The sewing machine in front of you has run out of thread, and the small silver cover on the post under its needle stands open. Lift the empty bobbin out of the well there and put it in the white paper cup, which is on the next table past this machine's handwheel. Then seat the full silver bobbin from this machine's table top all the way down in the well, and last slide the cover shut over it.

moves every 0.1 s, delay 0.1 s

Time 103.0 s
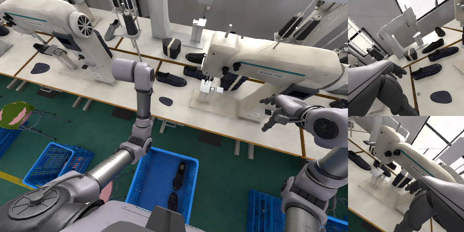C568 R588603294500600501528500596096t515488623i526605624m505606625r484606622l460602603e609616225 L466626353505600505496505400096t515512623i526395624m505394625r484394622l460398603e461636270 E516569

hold
E491500
E467500
E434500
E402500
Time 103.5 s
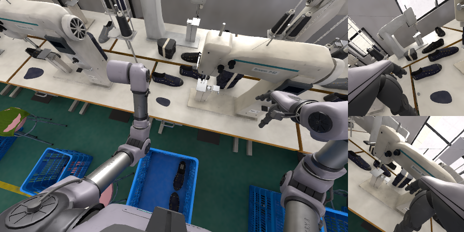C568 R583603300500600500520500598096t515488623i526605624m505606625r484606622l460602603e610616233 L457626350505600505504505400096t515512623i526395624m505394625r484394622l460398603e459636267 E512569

E379500
E369500
E375500
E397500
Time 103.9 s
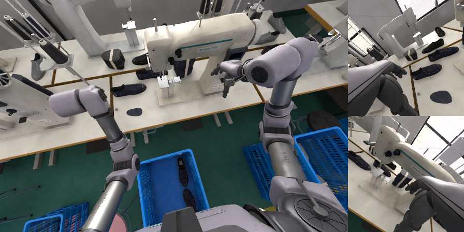C568 R543603333500600500470500595096t515488623i526605624m505606625r484606622l460602603e598616287 L408626314502600507552505415096t515512623i526395624m505394625r484394622l460398603e450636243 E483569

E430500
hold
hold
hold
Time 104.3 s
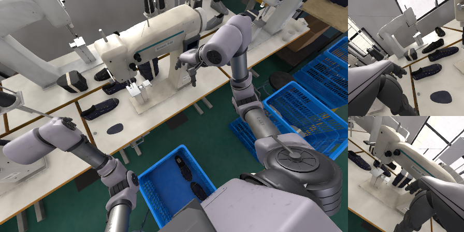C568 R513603341499600500443500582096t515488623i526605624m505606625r484606622l460602603e579616313 L389626284500600507575505434096t515512623i526395624m505394625r484394622l460398603e450636228 E466569

hold
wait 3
B499498503
B496493513
B492486525
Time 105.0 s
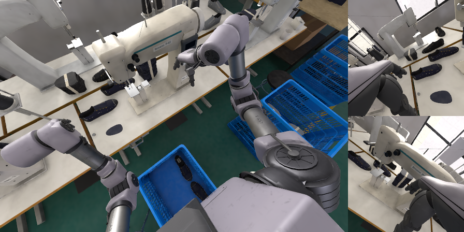C568 R512603341499600500442500582096t515488623i526605624m505606625r484606622l460602603e579616314 L389626283499600507576505435096t515512623i526395624m505394625r484394622l460398603e451636227 E465569

B489479538
B486473549
B484468557
B482463565
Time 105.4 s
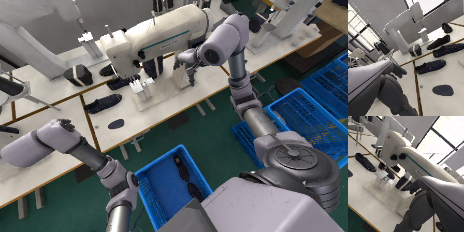C568 R512603341500600500442500582096t515488623i526605624m505606625r484606622l460602603e578616314 L389626283500600507576505435096t515512623i526395624m505394625r484394622l460398603e450636227 E465569

B480460571
B479459574
B479458576
B480458575
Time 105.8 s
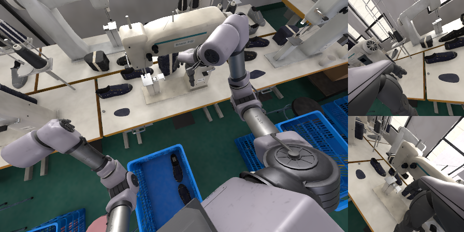C568 R512603341500600500442500582096t515488623i526605624m505606625r484606622l460602603e578616314 L389626283500600507576505435096t515512623i526395624m505394625r484394622l460398603e450636227 E465569

B481459572
B482462567
B483467559
B485471552
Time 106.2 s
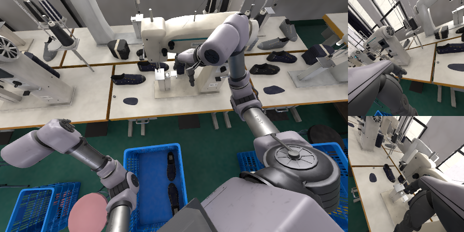C568 R512603341500600500442500582096t515488623i526605624m505606625r484606622l460602603e578616314 L389626283500600507576505435096t515512623i526395624m505394625r484394622l460398603e450636227 E465569

B488477541
B491483531
B495491518
hold
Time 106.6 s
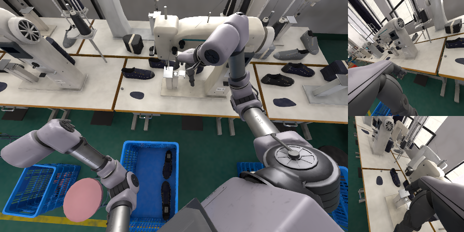C568 R512603341500600500442500582096t515488623i526605624m505606625r484606622l460602603e578616314 L389626283500600507576505435096t515512623i526395624m505394625r484394622l460398603e450636227 E465569

hold
hold
hold
hold
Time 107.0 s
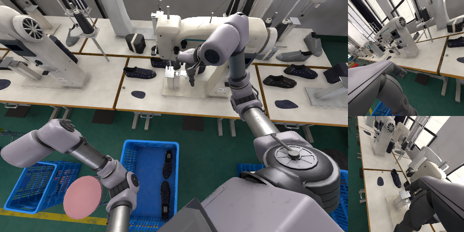C568 R512603341499600500442500582096t515488623i526605624m505606625r484606622l460602603e578616314 L389626283499600507576505435096t515512623i526395624m505394625r484394622l460398603e450636227 E465569

hold
R500499500 L500499500
R500494500e500494500 L500494500e500494500
R500486500e500486500 L500486500e500486500
R500478500e499479501 L500478500e499480501
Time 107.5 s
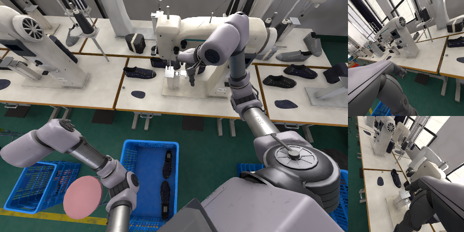C568 R512603341500600500442500582096t515488623i526605624m505606625r484606622l460602603e578615314 L389626283500600507576505435096t515512623i526395624m505394625r484394622l460398603e450636227 E465569

R500474500e497477503 L500474500e498477503
R500477500e498479501 L500477500e499478501
R500480500e499480500 L500480500e500480500
R500481500e500481500 L500481500e500480500
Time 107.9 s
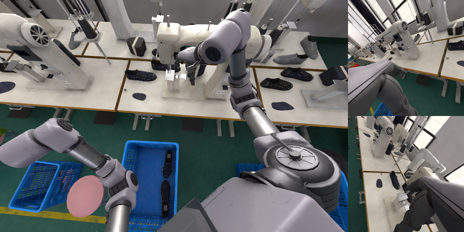C568 R512601341499600500442500582096t515488623i526605624m505606625r484606622l460602603e578615315 L389624283499600507576505435096t515512623i526395624m505394625r484394622l460398603e450635228 E465569

R500481500e500480500 L500481500e500480500
R500485500e503483498 L500485500e502482497
R500493500e504489497 L500493500e502489496
hold
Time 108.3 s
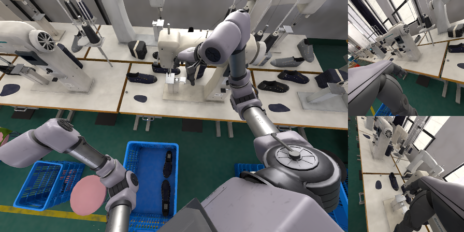C568 R512602341500600500442500582096t515488623i526605624m505606625r484606622l460602603e578615315 L389625283499600507576505435096t515512623i526395624m505394625r484394622l460398603e450635228 E465569

hold
hold
hold
hold
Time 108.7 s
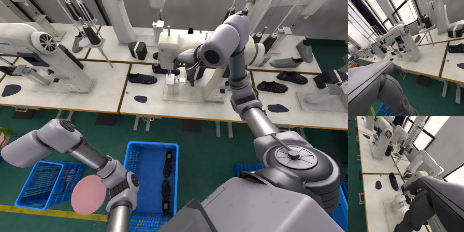C568 R512603341499600500442500582096t515488623i526605624m505606625r484606622l460602603e579616314 L389626283500600507576505435096t515512623i526395624m505394625r484394622l460398603e450636227 E465569

Rm500495500r500499500
Rm500471496r502482501l501495503
Rm500447477r504452489l507468506
Ri500499500m500447460r505438461l512441488
Rm500469455r503457449l511445462
Rm500489471r501483462l505470452
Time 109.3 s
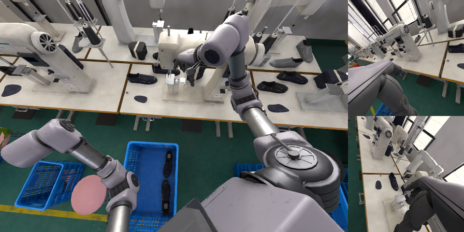C568 R512603341499600500442500582077t515488623i526605625m505554604r488557609l468567608e578616314 L389626283500600507576505435096t515512623i526395624m505394625r484394622l460398603e450636227 E465569

Ri500501500m500499489r500498480
Rm500499497r500500492l500500490
Rt500501500i499494501r500500495l500500497
R497501498498501502500t500504501i499490501 L498497498500500501500
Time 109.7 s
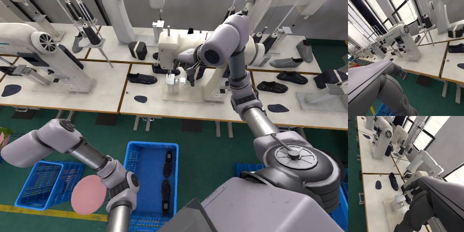C568 R512603341499600500442500582072t515488623i526605624m505544575r489540568l473537561e578616314 L389626283500600507576505435096t515512623i526395624m505394625r484394622l460398603e450636227 E465569

R493503495496501505500t500508501i499489500 L496493495501499502500
R486505490492502509500t500510501i499490499 L492486489502498504500
R480507485488504513500t500511501i499490495 L489479484503497506500
R475507481484505516500t500510497i499490490 L486472479504497508500
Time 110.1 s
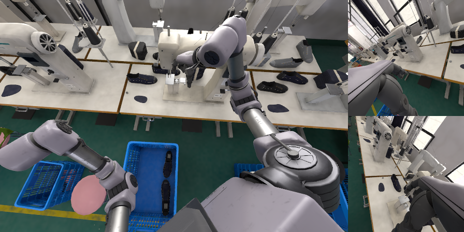C568 R508604338492599494444501583057t515496624i525592625m505543575r489540566l473537560e578617313 L387623280496600509576509436096t515512623i526395624m505394625r484394622l460398603e449636226 E465569

R471505478481506518500t500511492i499490487 L485466474504496510500
R472501479480506518500t500511487i499491489 L486464472504496511500
R473498480479507519500t500510487i499491494 L489464472505496511500
R475493482478507519500t500510491i499490498 L492464471505496511500
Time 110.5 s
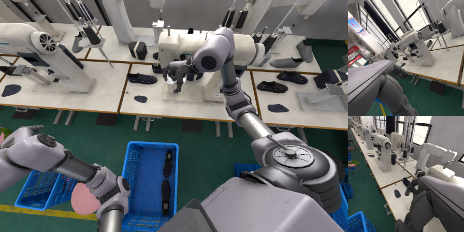C568 R495606329466589469450510586035t515510617i524578612m505543575r489540566l473537560e575623309 L380609270481597514577524441096t515512623i526395624m505394625r484394622l460398603e441635222 E465569

R476489484478506518500t500510496i499495500 L494464471504497511500
R478484488479506518500i500498500 L496468475504498510500
R479480490479507518500t500504499i499493498m500500499r500500499l500500499 L498473478503498509500
R480475492479506519500t500498500i500499500r500500501 L500482484502498507500
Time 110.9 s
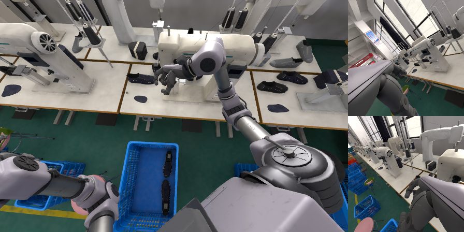C568 R484600321440562449454525585019t515522609i523570610m505543575r489540566l473537560e572627305 L377593258465591520575540447096t515512623i526395624m505394625r484394622l460398603e431634216 E465569

R481471495478506519500t500501500i500499500r500500501 L500488490501499504500
R485467499479505519500t500502500i500498500r500500501 L500495495
R487465501480505519500t501510497i499490496m500500498r500500497l500501498
R490467503482504517500t500501500i500501500m500500501r500500499l500500501
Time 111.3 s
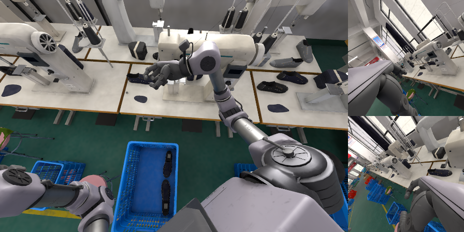C568 R475586318423524441452539578016t515524608i523567609m505543574r489540566l473537559e568629304 L376587253458588521572547449096t515512623i526395624m505394625r484394622l460398603e428633214 E465569

R493470504484503516500l500500501
R496478504489502512500
R498487503493502507500t500499501r500500501
R499494501496501503500
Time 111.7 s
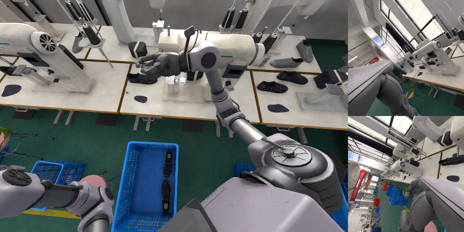C568 R471572320419492442446545571015t516525608i523567609m505543574r489540565l473537560e565630303 L377587253458588521573546449096t515512623i526395624m505394625r484394622l460398603e428633214 E465569

hold
hold
hold
R500499500499500501500
R499497501496501503500
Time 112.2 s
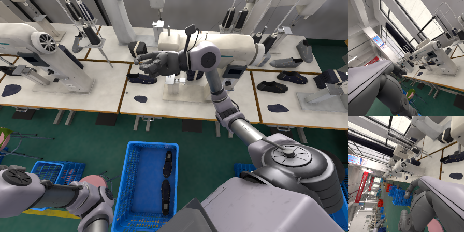C568 R471571320418488443445546570015t516525609i523567609m505543575r489540566l473537560e565630303 L377587253458588521573546449096t515512623i526395624m505394625r484394622l460398603e428633214 E465569

R498494501491502506500
R498491501487503510500
R499487503481503514500
R501485506476503516500
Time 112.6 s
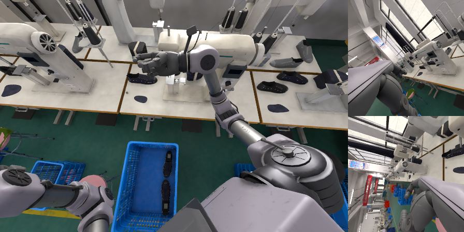C568 R470567320419474448442549565015t516525609i523567609m505543575r489540566l473537560e565632301 L377587253458588521573546449096t515512623i526395624m505394625r484394622l460398603e428633214 E465569

R504484510471504519500
R509484514466504523500
R514487519462503526500
R520491525458502529500
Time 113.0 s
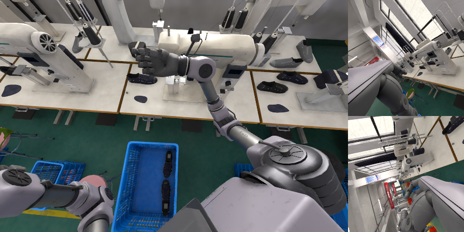C568 R473559326430434472430555546015t516525609i523567609m505543575r489540566l473537560e564638293 L377587253458588521573546449096t515512623i526395624m505394625r484394622l460398603e428633214 E465569

R527498530456502531500
R533508534453502534500
R539519536453502536500
R543531536453502539500
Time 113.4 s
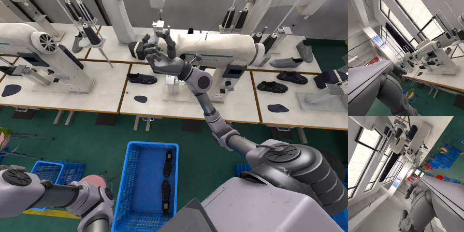C568 R485557341467410528409538515015t516525609i523567609m505543575r489540566l473537560e563645280 L377587253458588521573546449096t515512623i526395624m505394625r484394622l460398603e428633214 E465569

R546543534454503541500e497512459
R546552528456505541500e498510461
R547560521459507541500e498508461
R545566513463509540500
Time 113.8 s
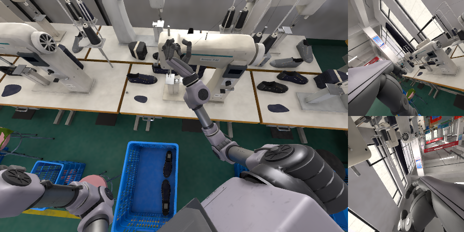C568 R507576357516445582401486510015t516525609i523567609m505543575r489540566l473537560e563650264 L377587253458588521573546449096t515512623i526395624m505394625r484394622l460398603e428633214 E465569

R542568505467511538500
R539567497470513536500
R535563490473514533500
R529556486478515528500
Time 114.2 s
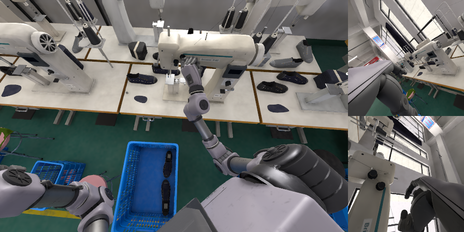C568 R527607361543509590425447540015t516525609i523567609m505543575r489540566l473537560e563652249 L377587253458588521573546449096t515512623i526395624m505394625r484394622l460398603e428633214 E465569

R524548485482514523500
R519539485486512518500
R515531486489511515500
R509520490492508509500
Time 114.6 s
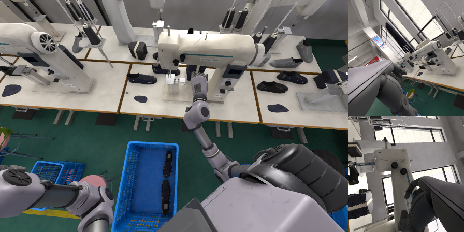C568 R538630354548549573458440568015t516525609i523567609m505543575r489540566l473537560e563652238 L377587253458588521573546449096t515512623i526395624m505394625r484394622l460398603e428633214 E465569

R504511495495504505500
hold
R501500500
hold
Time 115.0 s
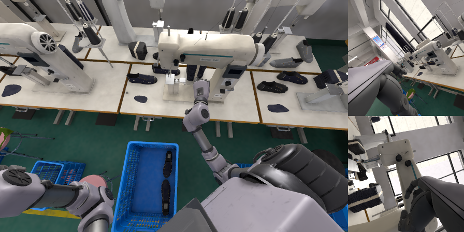C568 R541637351548559565469442575015t516525609i523567609m505543575r489540566l473537560e562652236 L377587253458588521573546449096t515512623i526395624m505394625r484394622l460398603e428633214 E465569

hold
R498503501499501502500
R496508502498501505500
R492517505496501510500
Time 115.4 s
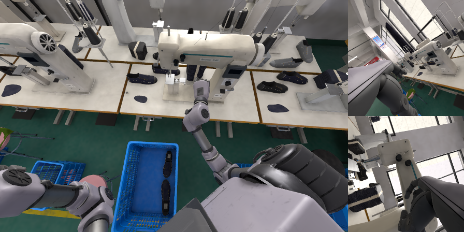C568 R540637351547560564470443576015t516525609i523567609m505543575r489540566l473537560e561652236 L377587253458588521573546449096t515512623i526395624m505394625r484394622l460398603e428633214 E465569

R489525507493502515500
R482531510491503519500
R476534513490503522500
R472535515489503524500
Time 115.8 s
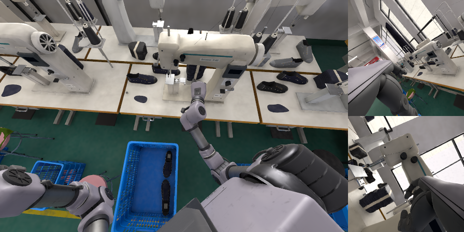C568 R535648354535574557484445582015t516525609i523567609m505543575r489540566l473537560e558652239 L377587253458588521573546449096t515512623i526395624m505394625r484394622l460398603e428633214 E465569

R469533516488504524500
R466530515488504524500
R464526515488504523500
R467522513489504520500
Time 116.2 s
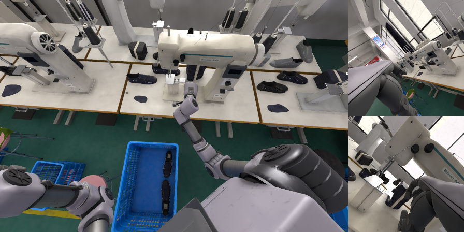C568 R520663360508591541506458591015t516525609i523567609m505543575r489540566l473537560e551651248 L377587253458588521573546449096t515512623i526395624m505394625r484394622l460398603e428633214 E465569

R473516511491503516500
R482510507494502511500
R489506504496501507500
R495503501
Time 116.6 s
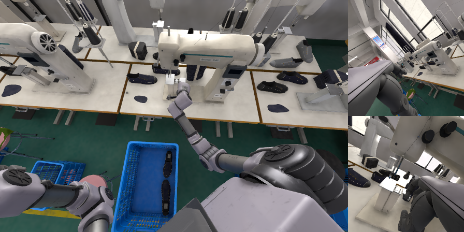C568 R508671364486595529520474595015t516525609i523567609m505543575r489540566l473537560e545650256 L377587253458588521573546449096t515512623i526395624m505394625r484394622l460398603e428633214 E465569

hold
hold
hold
R500503508498500500500
R500507518496500500500
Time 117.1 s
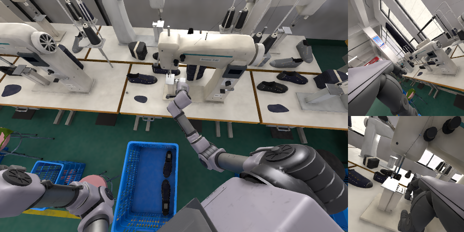C568 R506671364484595527520476595015t516525609i523567609m505543575r489540566l473537560e545650256 L377587253458588521573546449096t515512623i526395624m505394625r484394622l460398603e428633214 E465569

R499511534492500500500
R499516545489500500500
R500516549490499501500
R501515546492499501500
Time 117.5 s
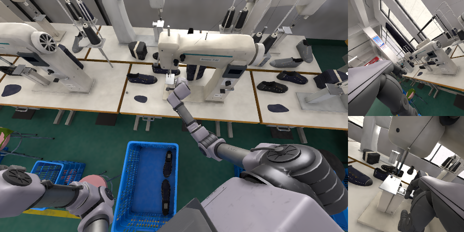C568 R506677377484597516520487597015t516525609i523567609m505543575r489540566l473537560e544646273 L377587253458588521573546449096t515512623i526395624m505394625r484394622l460398603e428633214 E465569

R501510536494500500500
R500505524
R500503511 L500500500
R500502502500500500500
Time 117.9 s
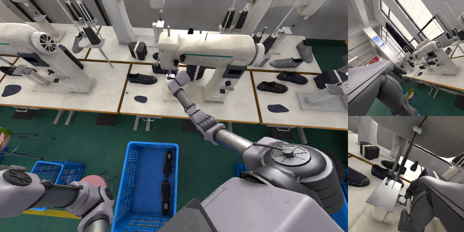C568 R506681393483598507520497598015t516525609i523567609m505543575r489540566l473537560e542637290 L376587253458588521573546449096t515512623i526395624m505394625r484394622l460398603e428633214 E465569

hold
hold
hold
R500501502
R500502504
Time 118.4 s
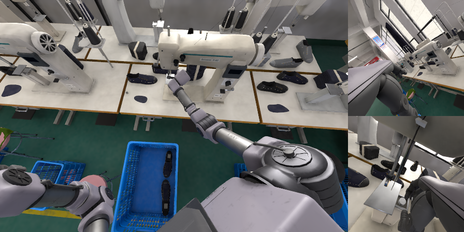C568 R506682394483598507520497598015t516525609i523567609m505543575r489540566l473537560e541636291 L377587253458588521573546449096t515512623i526395624m505394625r484394622l460398603e428633214 E465569

R500502506
R500502505
R499502505
R499502506
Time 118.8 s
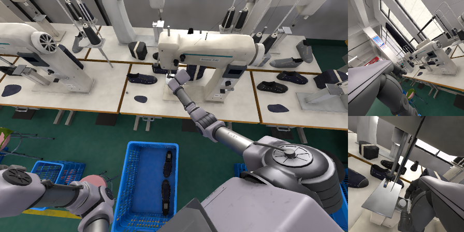C568 R506683396483598507520497598015t516525609i523567609m505543575r489540566l473537560e541635292 L377587253458588521573546449096t515512623i526395624m505394625r484394622l460398603e428633214 E465569

R500502506
R500503505
R500503504
R500503503
